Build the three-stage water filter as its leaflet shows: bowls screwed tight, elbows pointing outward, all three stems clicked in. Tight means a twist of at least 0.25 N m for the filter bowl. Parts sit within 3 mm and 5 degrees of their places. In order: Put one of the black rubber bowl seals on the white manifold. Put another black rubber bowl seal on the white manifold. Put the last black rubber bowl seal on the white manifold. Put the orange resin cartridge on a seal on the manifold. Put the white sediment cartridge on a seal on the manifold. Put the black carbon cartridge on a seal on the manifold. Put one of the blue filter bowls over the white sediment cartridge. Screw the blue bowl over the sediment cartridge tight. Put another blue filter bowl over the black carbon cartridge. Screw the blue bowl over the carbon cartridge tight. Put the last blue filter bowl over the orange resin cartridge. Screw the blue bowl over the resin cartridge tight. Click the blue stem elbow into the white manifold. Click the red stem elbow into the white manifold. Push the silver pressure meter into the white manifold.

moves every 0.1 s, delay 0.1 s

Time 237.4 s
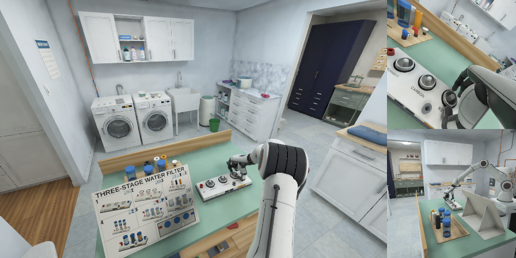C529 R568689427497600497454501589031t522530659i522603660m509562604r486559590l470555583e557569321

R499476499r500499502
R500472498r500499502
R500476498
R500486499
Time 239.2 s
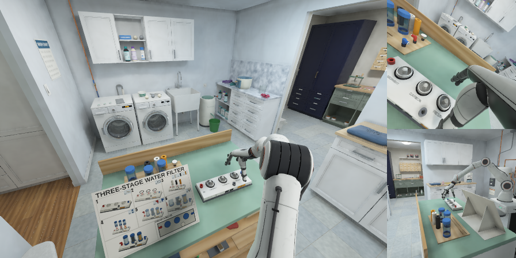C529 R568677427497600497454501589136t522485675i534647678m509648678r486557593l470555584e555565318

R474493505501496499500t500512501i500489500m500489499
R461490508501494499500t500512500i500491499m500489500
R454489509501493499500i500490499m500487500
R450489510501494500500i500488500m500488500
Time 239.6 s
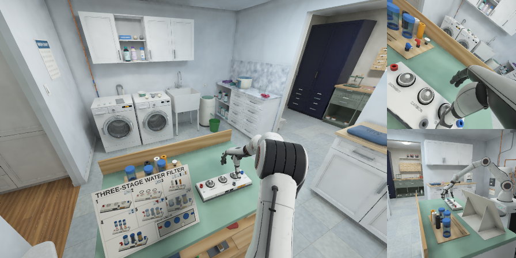C529 R559675430498600498449501586117t521497678i533635678m509635678r486557593l470555584e551564318

R449487511501495500500t500503498i500487500m500488500
R451485512t500509500i500487500m500488500
R452484513501498500500t500513500i500488500m500488500
R452484513t500513500i500488500m500488500
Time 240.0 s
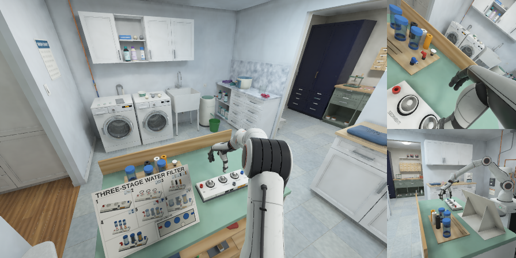C529 R535669436499600498443501582090t521506676i533617678m509617678r486557593l470555584e541563320

R452485513t500512500i500488500m500488500
R451487513500500501500t500511500i500495500m500495500
R450489512500499501500t500511500i500496500m500495500
R450492510t500510500i500497500
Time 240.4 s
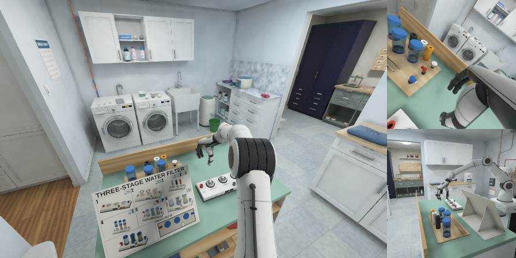C529 R516664442499600498442501582064t521520676i533605678m509605678r486557593l470555584e535564322

R449494510501498500500t500502500
R449495509502498500500t501511498i500492499m500493498r500500497l501501498
R449497509502498501500t500503500i500499500m501500500r500500501l501500500
R448497508501498501500t500507500i500498500m500497500r499500500
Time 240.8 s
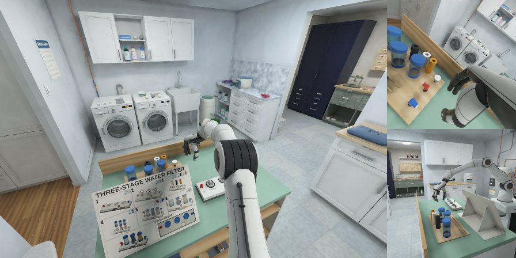C529 R491661447500600498440501580046t522532676i533599677m509599677r486557592l470556583e524569326

R450498508501497500500t499498501i500503501m500503501r500500502
R448499508501497500500l500500501
R450500508501497500500
R450501508502497501500
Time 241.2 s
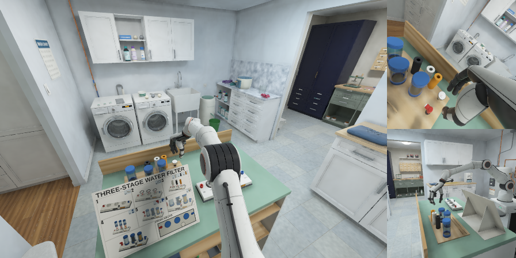C529 R469661451500600498437502578048t521532676i533601678m509601678r486557594l470555585e515578332

R453501507502497501500t500499500
R464502505
R474503503501499501500
R488502501501499501500
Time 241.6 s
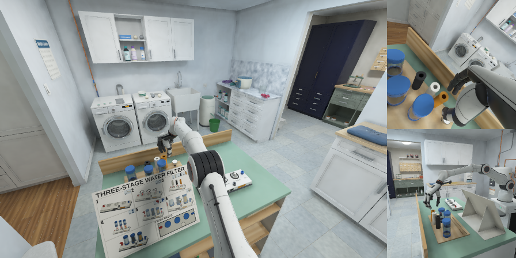C529 R452662454501600499434501576049t521531676i533602678m509602678r486557594l470555585e508586335

R497500500
hold
hold
hold
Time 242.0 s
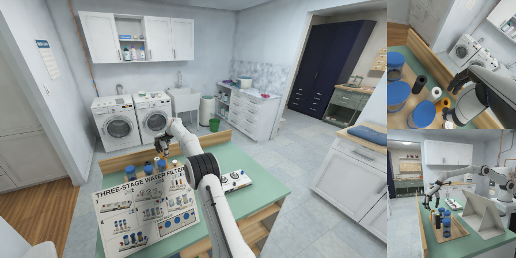C529 R448663455500600500434500575049t521531676i533602678m509602678r486557594l470555585e507589336

hold
hold
R502499499
R503499499
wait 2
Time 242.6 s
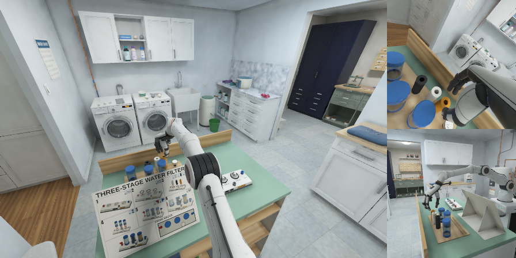C529 R449663455500600500434500575049t521531676i533602678m509602678r486557594l470555585e507588336

hold
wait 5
R502507499
R503516500
R503520500
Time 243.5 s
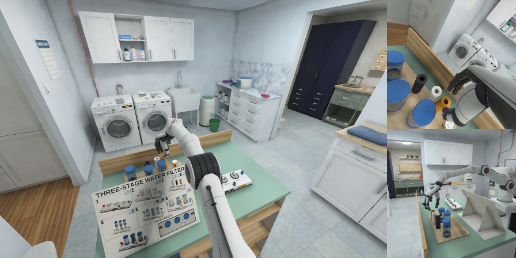C529 R449667455500600500434500575049t521531676i533602678m509602678r486557594l470555585e507589336

R501516499
R501508499
hold
R501498499
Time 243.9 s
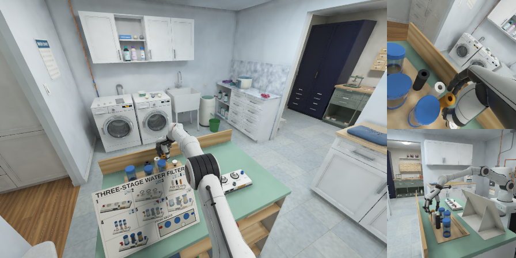C529 R449671455500600500434500575049t521531676i533602678m509602678r486557594l470555585e507590337

Rt500503500i500496500m500498500
Rt500505500i500494500m500496500
R501499499i500494500m500496500
Rt500504500i500494500m500496500
Rt500504500i500494500m500496500
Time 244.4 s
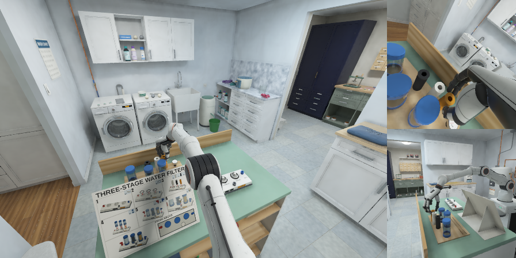C529 R449671455500600500434500575041t521535676i533596678m509598678r486557594l470555585e507590337

Ri500494500m500496500
Rt500504500i500494500m500496500
Rt500499500i500499499m500496500
Ri500500499m500496500
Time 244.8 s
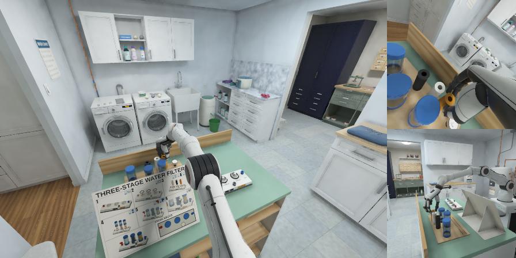C529 R449671455500600500434500575033t521538677i534590679m509593678r486557594l470555585e507590337

Rm500496500
Rm500495500
Rt501504500i500499500m500499500
Rt501510498i499497499m500498499r500500497l500501497
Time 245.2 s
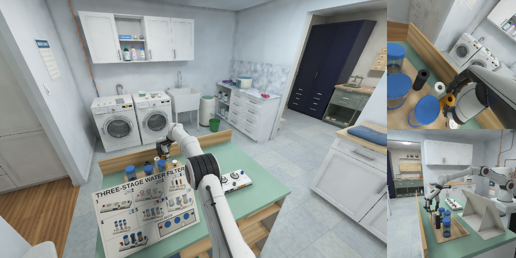C529 R449671455500600500434500575033t521536677i534591678m509589678r486557594l470555585e507590337

Rt501512498i499496499m500498498r500500496l501500496
Ri499495499m500496498r500500496l501501496
Rt500511498i499494499m500495498r500500496l501501496
Rr500500496l501501496
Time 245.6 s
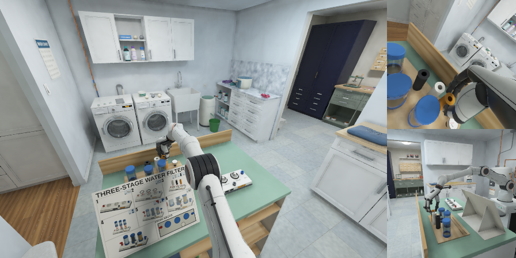C529 R449671455500600500434500575030t522539676i533591678m509590678r486557590l470556581e507590337

Rt500512497i499493498m500493498r499500496
Rr499501496l500501497
R501497499r500501496l500501497
R503486498
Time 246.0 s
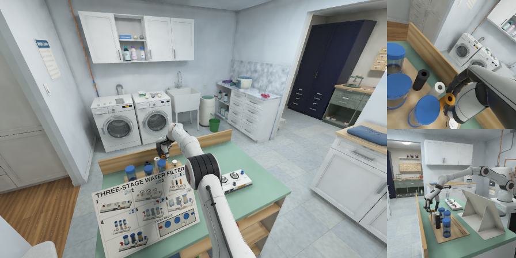C529 R449671455500600500434500575029t521539676i533590678m509589678r486558585l470557577e507590337

R507474497r500501497l500501497
R518465493t501513497r499501497
R528465488t501512498r499502498
R539471486t501513497r499502498l500501499
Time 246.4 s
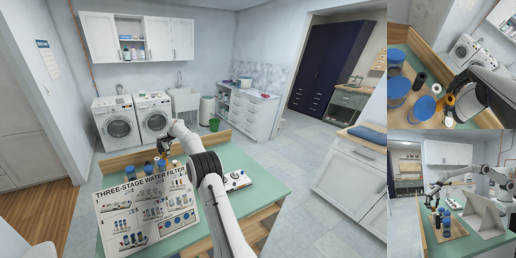C529 R454660453500600501434499575029t521539676i533590678m509589678r486559581l469559573e511580332

R545479484t501515496i499493498m499493497
R548488483t502517496i499492498m499492497r500502499
R550491483t502517496
R552495485i499491498
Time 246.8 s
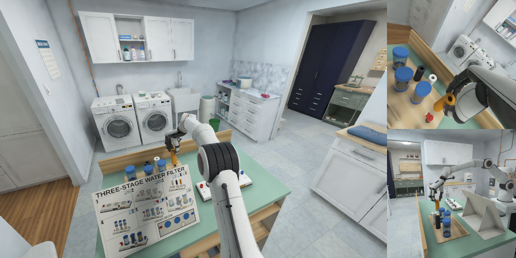C529 R470653448500600501434499575028t521539676i533590678m509589678r486561579l469560572e518570326

R552496487
R552496489
R552495491
R553494491
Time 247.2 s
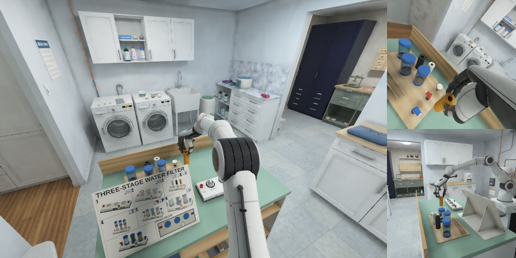C529 R494651442499600501434499575028t521540676i534590678m509589678r486561579l469560572e529562319

R551493489
R551493489499499499500
R551495489
R552498489
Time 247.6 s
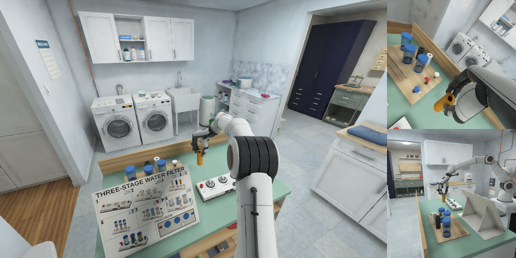C529 R513648438500600501433499575028t521540676i534590678m509589678r486561579l469560572e535559316

R552500489
R552503489
R551504490
R551507490
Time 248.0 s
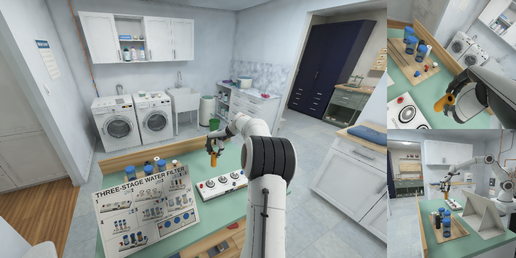C529 R536648433500600501433499574028t521540676i534590678m509588678r486561579l469560572e542559314

R550509490
R548510490t501515496i499492497m500493497
R544511491t501513497i499493498m500494498
R534511493t501511497m500495498
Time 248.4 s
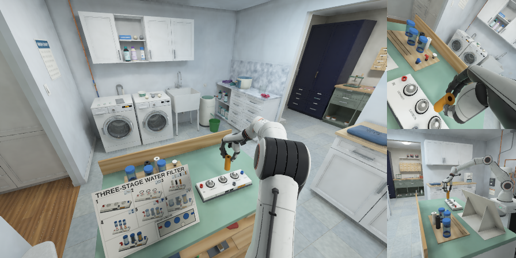C529 R557652429500600500433500574028t521540676i534590678m509588678r486561579l469560572e550561314

R523511495t502513497m500494498
R511506497t502515496i498492497m500493497
Rt501512497i499494498m500495498
Rt501513497i499493498m500494498
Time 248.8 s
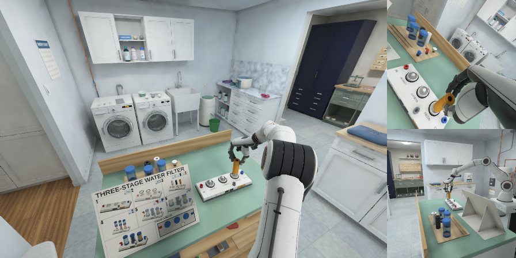C529 R568657427499600500433500574028t521539676i534589678m509588678r486561579l469560572e555563315

Rt501512498i499494499m500495498
hold
R500499499
hold
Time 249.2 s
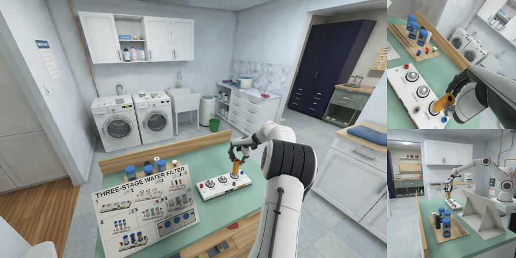C529 R568657427500600499433500574029t521539677i534590678m509589678r486561579l469560572e555563315

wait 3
R499499498
R498499498
hold
hold
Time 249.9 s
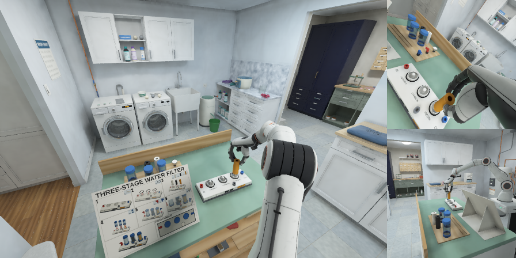C529 R568657427500600499433500574029t521539677i534590678m509589678r486561579l469560572e555563315

hold
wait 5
R501502500500500502500
R502506501499499504500
R502510500t502513497i499493498
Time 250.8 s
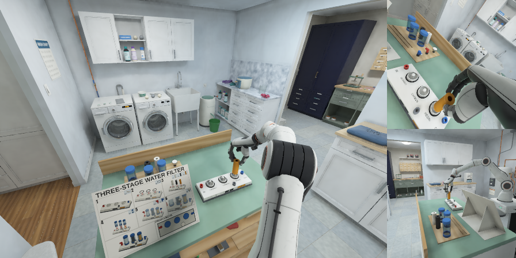C529 R568658427498600499433499574029t521539677i534590678m509589678r486561579l469560572e555564316

R501512499
R500511498t502512497
R500509499500501500500
R500508499
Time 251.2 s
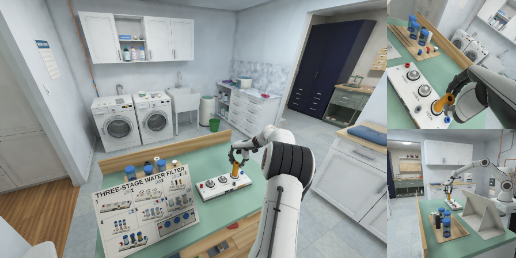C529 R568663427496600498432499574029t521539677i534590678m509589678r486561579l469560572e557566318

R499506499
R499503499
hold
Rt501514497i498492498m500494498
Rt502515496
Rt501512497i499493498m500495498
Rt500504499i500498499m500498499
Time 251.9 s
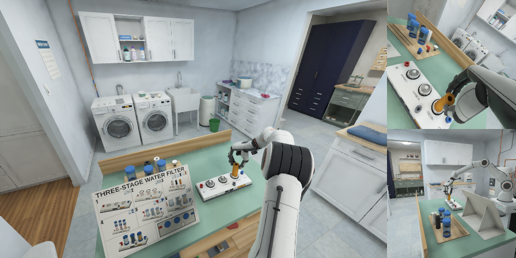C529 R568665428496600498433499574029t521539676i534590678m509588677r486561579l469560572e557567319

R500499498t500499500i500501500m500501500
Rt500499500i500502500m500502500
Rt500498500i500502500m500502500
Rt500498500i500502500m500502500
Rt500495500i500507500m500507500r500499502l500499502
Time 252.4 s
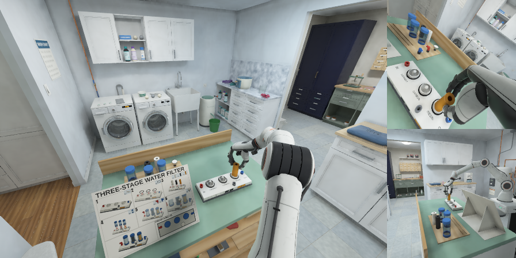C529 R568665427496600498433499574033t521537677i534592678m509591678r486561579l469560572e557567319

Rt500492500i500510500m500511500r500500505l500500504
Rt500495500r500497508l500498504
Rr500499504l501497508
Rr500496506l501498505
